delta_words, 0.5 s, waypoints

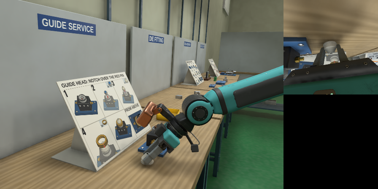R 29 343 671, -67 75 2, -4 0 -100, 38. Camera 368, 1 20 98, 100 -3 0

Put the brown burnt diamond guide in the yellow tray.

R right 0 tipaway 0 open 16
